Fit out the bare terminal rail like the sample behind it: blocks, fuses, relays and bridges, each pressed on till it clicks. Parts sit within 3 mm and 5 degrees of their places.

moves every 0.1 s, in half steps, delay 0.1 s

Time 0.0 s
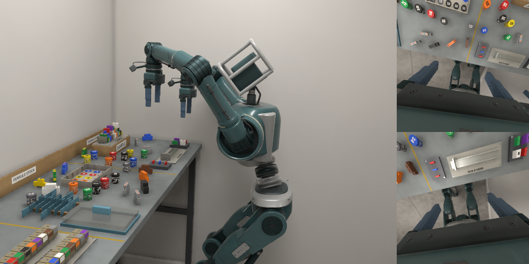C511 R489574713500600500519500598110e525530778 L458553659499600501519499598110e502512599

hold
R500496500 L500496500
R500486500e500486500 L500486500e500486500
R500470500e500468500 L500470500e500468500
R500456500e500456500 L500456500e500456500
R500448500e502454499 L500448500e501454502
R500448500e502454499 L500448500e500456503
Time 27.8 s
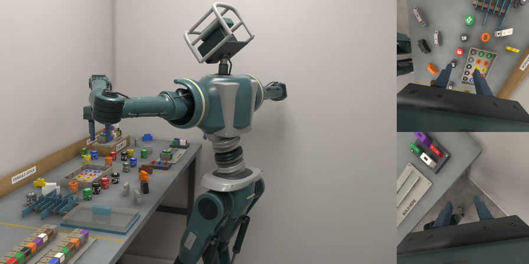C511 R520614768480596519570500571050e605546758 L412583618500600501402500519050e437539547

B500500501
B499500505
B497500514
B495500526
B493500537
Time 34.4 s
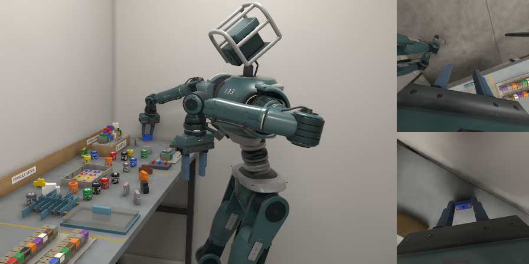C511 R432623809486596524586500550035e502545763 L503584528500600500424500435050e573539503

hold
hold
R500496500
R500472500
R503444493
R514426471498506501500
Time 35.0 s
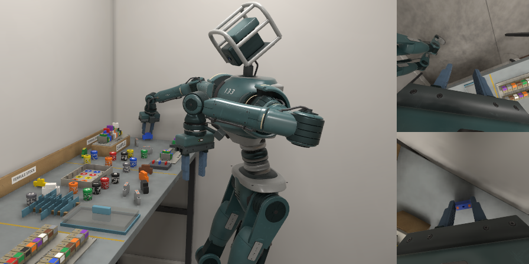C511 R432619809486596524586500550035e503545763 L503584528500600500424500435050e573539503

R527422442498514501500
R539446414499522498500e576518515
R550476394500526497500e569522511
R554496382499528498500e556520507
R554500382499528498500e544512503
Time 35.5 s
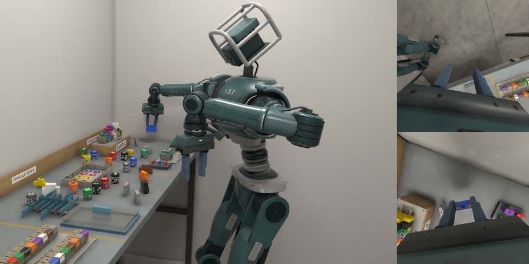C511 R441606790489596526593500536035e520548767 L503584528500600500424500435050e573539503

R557502379498530497500e533510501
R555504380498530497500
R554504379498530497500
R556504378499528498500
R554504379499528498500e490502500
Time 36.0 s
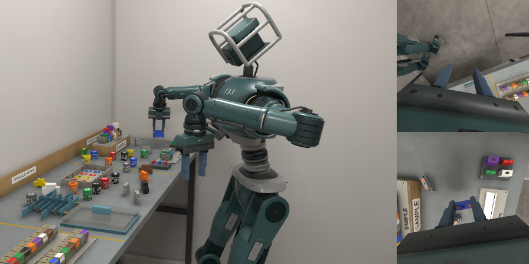C511 R455606759496596528599501510035e528550768 L503584528500600500424500435050e573539503

R555504380498528497500
R554502379498530497500
R555504383498528497500
R543512408499522498500
R530520442499514498500
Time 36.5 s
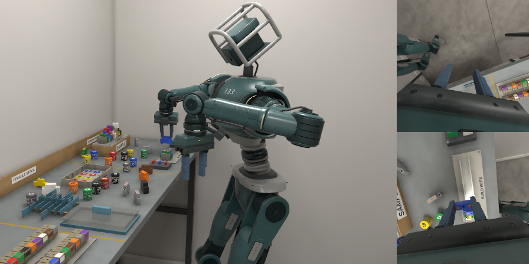C511 R468607728503596528599502485035e519547767 L503584528500600500424500435050e573539503

R515516472
R505508489499502498500
R500502497
hold
R500504500
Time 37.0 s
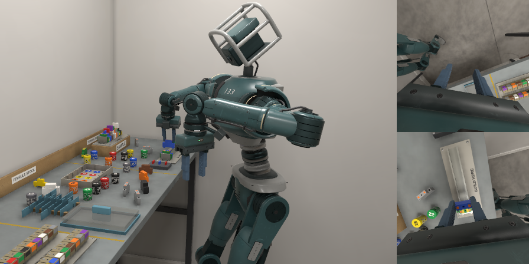C511 R470609724504596527598501482035e516546767 L503584528500600500424500435050e573539503

R496524498
R493546497
R495552496
R498542497
R500532497
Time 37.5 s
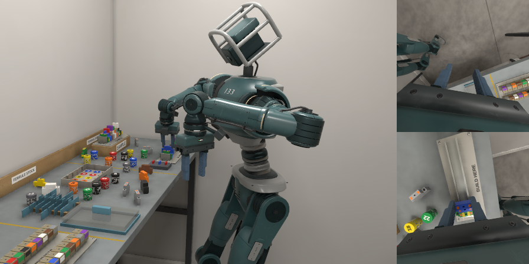C511 R469617724505596527598500482035e513546766 L503584528500600500424500435050e573539503

R502522499
R500518500
R500518500
R500526500
R501532502
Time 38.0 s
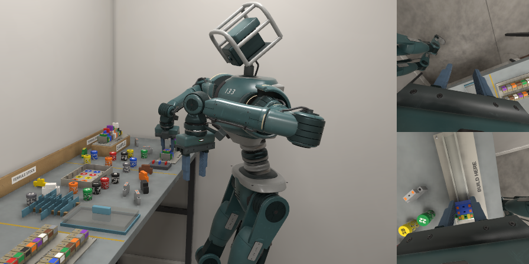C511 R469621724504596528598501482035e510545765 L503584527500600500424500435050e573539503

R503532500
hold
hold
R501516502
R501506502
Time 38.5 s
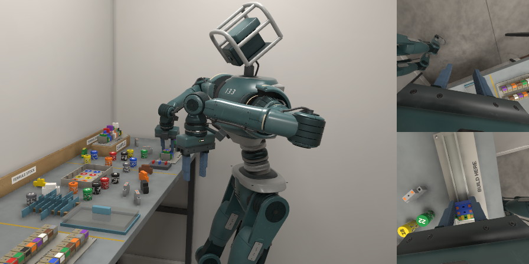C511 R469621723504596528598502482035e510545765 L503584527500600500424500435050e573539503

R501500502
R501496502
hold
hold
R501496502499500498515
hold
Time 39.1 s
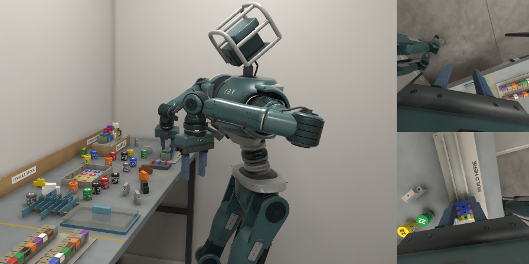C511 R469621723504596527598501482035e511546765 L503584528500600500424500435050e573539503

hold
R500498500
R499496498
R499476491496500501500
R494458477488500501500
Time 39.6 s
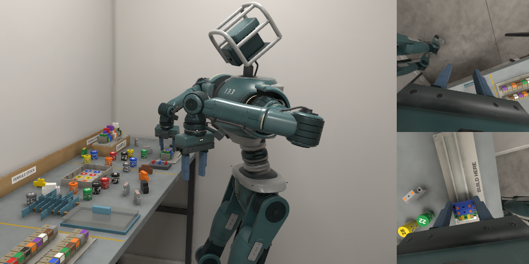C511 R469621724505596527598501482050e511545766 L503584528500600500424500435050e573539503

R480462441487498502500
R468480403487494502500
R460496381488494501500e380476455 Le500502500
R460500377488494501500e378470441
R459498379487494502500
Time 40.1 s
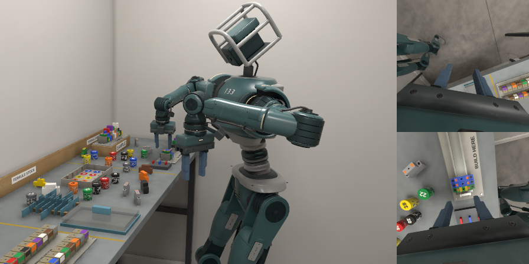C511 R463614703503599516599500485050e491541757 L503584528500600500424500435050e573539503

R461500378486494500500
R462500380486496500500
R462500383486496500500
R469500404487496502500e446492440
R478500430487496502500e468494461
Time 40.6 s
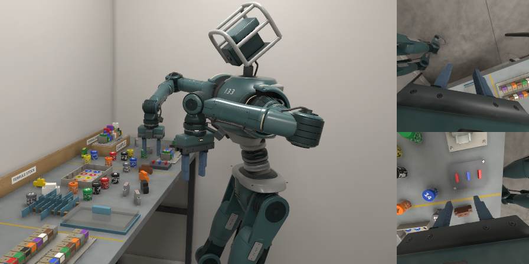C511 R454614675502600506599499489050e472538741 L503584528500600500424500435050e573539503

R489500466491498501500
R495500489
hold
hold
hold
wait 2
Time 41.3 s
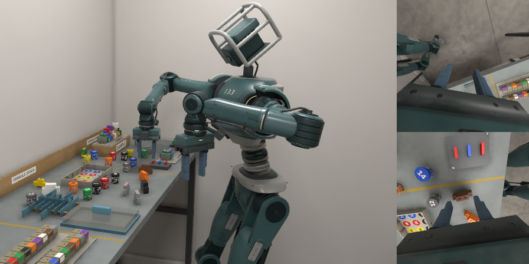C511 R450614665501600500600499491050e467538736 L503584528500600500424500435050e573540503

R500500503
hold
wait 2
R498524501
R496546501500498503500
R497554500
